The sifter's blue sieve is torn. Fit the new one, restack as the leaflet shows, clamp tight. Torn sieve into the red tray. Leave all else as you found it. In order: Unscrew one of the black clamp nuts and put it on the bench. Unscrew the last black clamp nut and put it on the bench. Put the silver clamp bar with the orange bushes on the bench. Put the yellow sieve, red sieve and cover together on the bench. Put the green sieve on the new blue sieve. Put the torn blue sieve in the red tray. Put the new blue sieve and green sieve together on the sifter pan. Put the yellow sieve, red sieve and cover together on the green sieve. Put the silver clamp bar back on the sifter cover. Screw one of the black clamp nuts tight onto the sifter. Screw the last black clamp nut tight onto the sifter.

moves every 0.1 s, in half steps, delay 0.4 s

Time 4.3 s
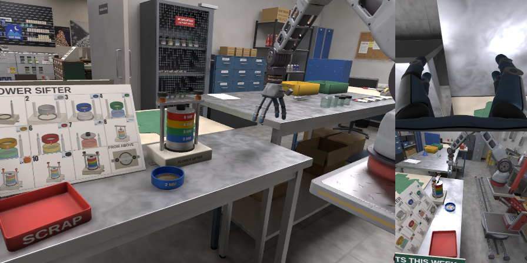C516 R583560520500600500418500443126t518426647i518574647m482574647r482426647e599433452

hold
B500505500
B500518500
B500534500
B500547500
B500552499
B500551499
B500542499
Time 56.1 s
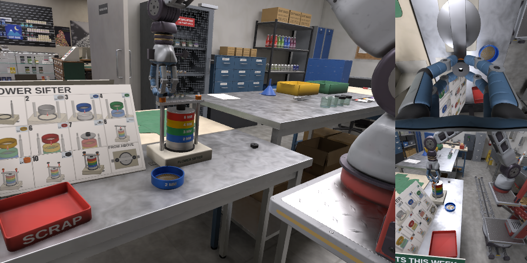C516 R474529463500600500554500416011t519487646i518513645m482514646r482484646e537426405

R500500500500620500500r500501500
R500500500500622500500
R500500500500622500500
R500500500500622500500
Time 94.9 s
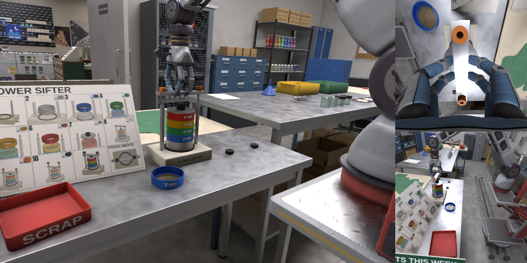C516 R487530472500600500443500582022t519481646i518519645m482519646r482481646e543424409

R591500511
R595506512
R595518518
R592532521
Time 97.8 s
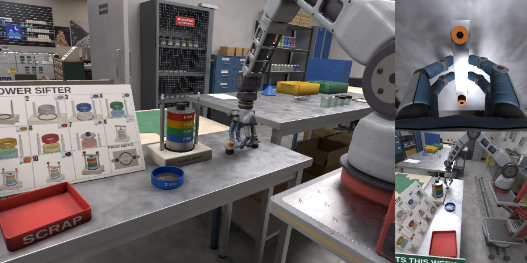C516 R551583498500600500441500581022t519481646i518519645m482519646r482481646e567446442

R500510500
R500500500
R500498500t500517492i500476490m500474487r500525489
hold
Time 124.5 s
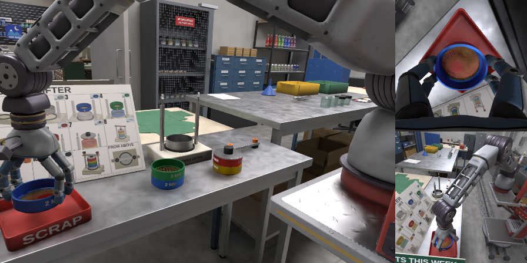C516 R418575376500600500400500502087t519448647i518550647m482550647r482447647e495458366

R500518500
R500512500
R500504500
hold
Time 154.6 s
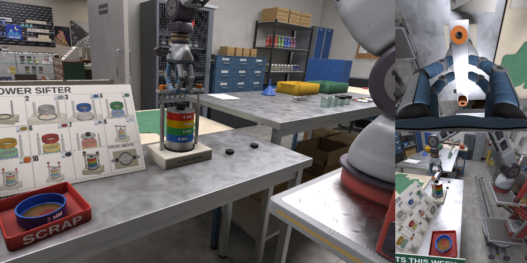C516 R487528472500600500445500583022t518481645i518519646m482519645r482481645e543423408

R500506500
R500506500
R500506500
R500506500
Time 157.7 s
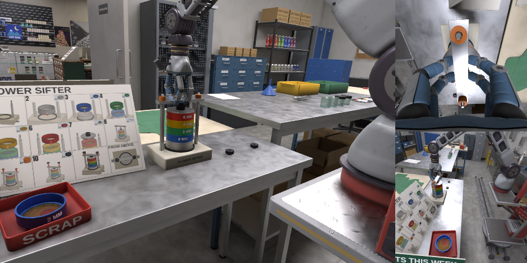C516 R487537472500600500445500583022t518481646i518519646m482519645r482481645e541427411

R500500500
hold
hold
hold
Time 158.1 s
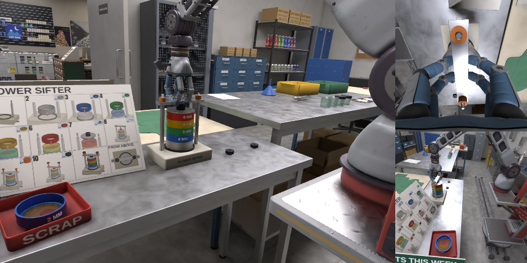C516 R487538472500600501445499583022t518481646i518519646m482519645r482481645e541427411

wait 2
Rt500518492i500474488m500477490r500525488
Rt500508497i500488496m500489497r500512496
Rt500499500i500500501m500500501r500500501
Ri500501500m500501500r500499500
hold
Rt500500499i500500499m500500499r500500499
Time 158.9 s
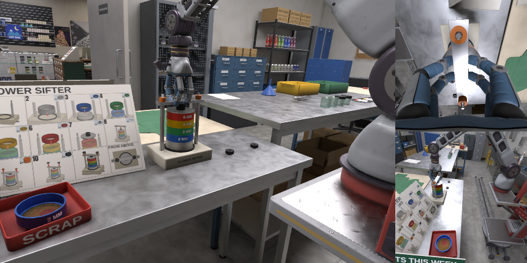C516 R487538472500600500445500583022t518481646i518519646m482519645r482481645e541427411

Rt500499500i500501500m500501500r500499500
R500498500t500494500i500506500m500505500r500494500
R500486500t500489501i500512500m500511501r500488501
R500470500t500487501i500514500m500514501r500487501
R504448499t500488501i500513501m500514501r500487501
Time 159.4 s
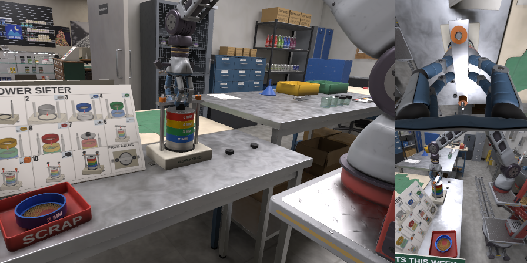C516 R487538472500600500445500583027t518478646i518521646m482522645r482479646e541427411

R510434499500498500500t500489500i500512500m500512500r500488500
R530436502500490500500t500490500i500511500m500511500r500488500
R553450503498480501500m500507500
R583462505498472501500t500496500
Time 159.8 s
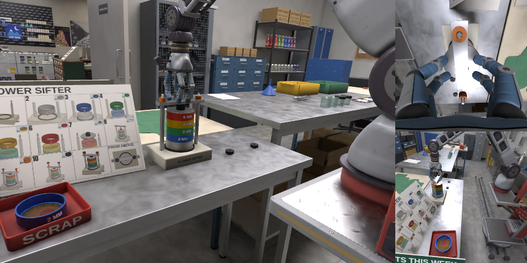C516 R487534472500600500445500583050t518467647i518533646m482533647r482468647e542426410

R604472507500464500500
R611488509500458500500
R606508515499454498500
R595538520499452498500
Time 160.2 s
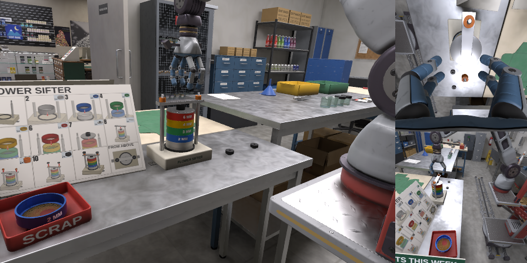C516 R495521472500600500436500577073t518456647i518544647m482545647r482455647e548419406

R583566526499450498500
R565590529499450498500
R548604530502452499500
R536610529502456499500
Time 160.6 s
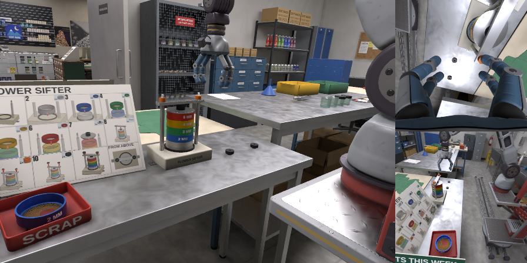C516 R515520474499600500418499557075t518455647i518545646m482545647r482455647e561412404

R532612530500458500500
R528614531500458500500
R527612530502460499500
R522604525502466499500
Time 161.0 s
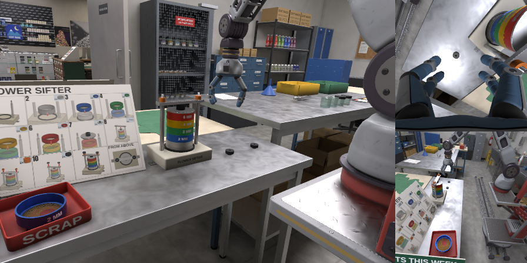C516 R531540481500600500402500520075t518455647i518545646m482545647r482454647e563417413

R518590520502474499500
R510564512500484500500
R503540503
R501518502
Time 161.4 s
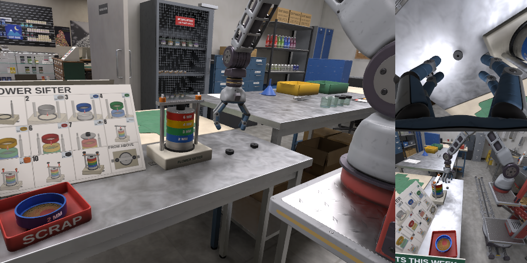C516 R537564487500600499400500490075t518455647i518545646m482545647r482454647e561429427

R500508500
hold
hold
hold
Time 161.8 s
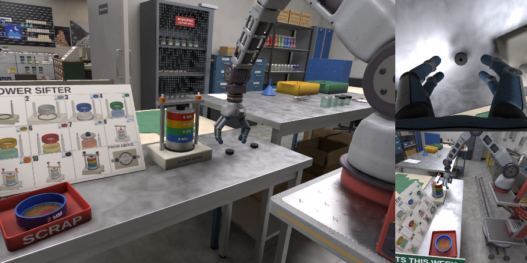C516 R539576489500600499402500480075t518455647i518545646m482545647r482454647e560439435

R500512500t500502500i500498500m500498500r500502500
R499528498t500505500i500495500m500495500r500505500
R501542498t500509500i500491500m500492500r500508500
R499546498t500511500i500489500m500489500r500511500
R500538500t500511500i500488500m500488500r500512500
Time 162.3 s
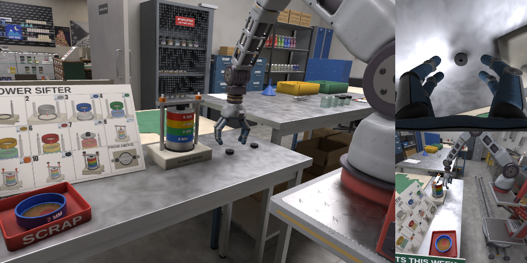C516 R539577489500600499402500481075t518455647i518545646m482545647r482454647e560439435

R500526500t500511500i500488500m500488500r500512500
R500514500t500511500i500488500m500488500r500512500
R500506500t500511500i500488500m500488500r500512500
Rt500511500i500488500m500488500r500512500
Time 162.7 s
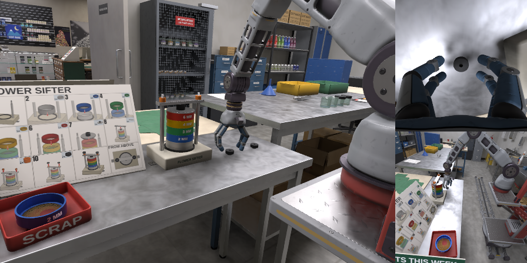C516 R539585489500600499402500481059t518463647i518538646m482538647r482462647e558444438

Rt500511500i500488500m500488500r500512500
Rt500503499i500496499m500495499r500505499
Rt500507497i500490496m500490496r500511496
Rt500502499i500498499m500497499r500503499
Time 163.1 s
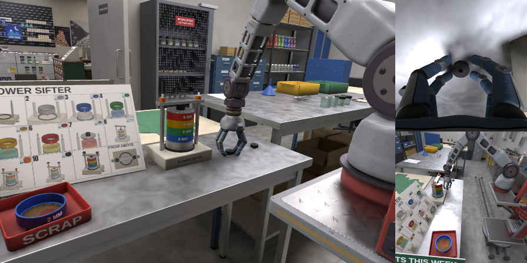C516 R539589489500600499402500481031t518477647i518524647m482524647r482476647e558447440

Rt500505499i500493498m500492498r500508498
Rt500508498i500489497m500488496r500512496
Ri500488496
hold
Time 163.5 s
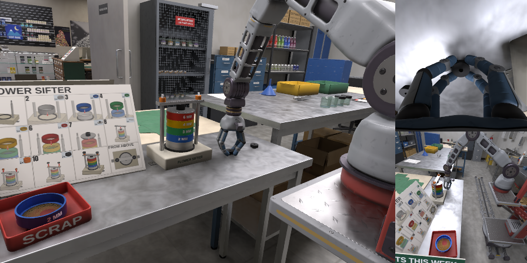C516 R539588489500600499402500481013t518485646i518514646m482515646r482485646e558447440

Ri500490496
R500498500
R500486500
R499470498500498500500
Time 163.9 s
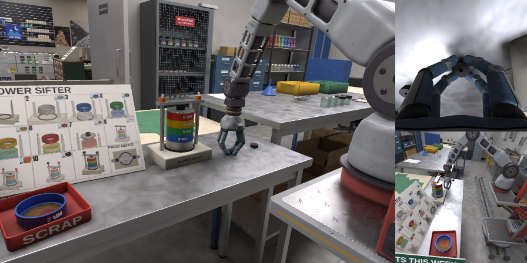C516 R539588489500600499402500481008t519488646i518512646m482512646r482487646e558447440

R494446493500492500500
R487426483500484500500
R472416462500464500500
R457416446500446500500t499503499i500492497m500496498r500510496
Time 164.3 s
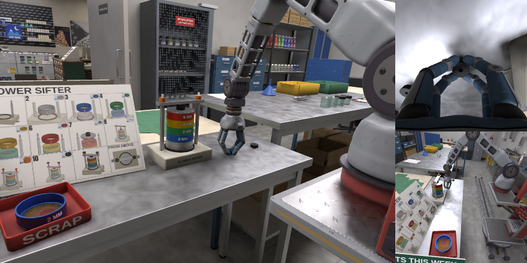C516 R539587489500600499402500481005t519490645i518511645m482508644r482487646e558446439

R448416436500436500500r500509496
R444416431500432500500t499503498i500491496m500495498r500511495
R442416431500428500500t500504498i500490496
R437416435498426499500t500505497i500489495m500493497r500512495
